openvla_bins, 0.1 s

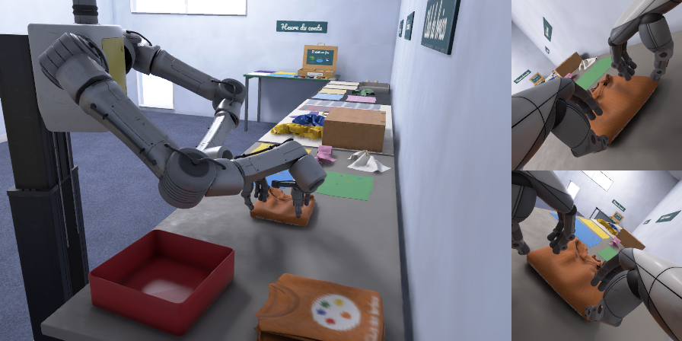R 131 115 1274, -1 82 57, 10 -56 82, 35, tips 14 25 134, 25 76 135, 6 76 135, -11 78 131. L 4 100 1311, 14 85 50, -64 47 -61, 36, tips 14 -25 134, 25 -76 135, 7 -77 135, -11 -78 131. Base. Camera 586, 3 -94 -33

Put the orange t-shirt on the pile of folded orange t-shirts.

128 130 129 128 128 128 86 128 128 128 128 128 128 128 128 128 128 128 128 128 130 129 128 128 128 88 128 128 128 128 128 128 128 128 128 128 128 128 128 128 128
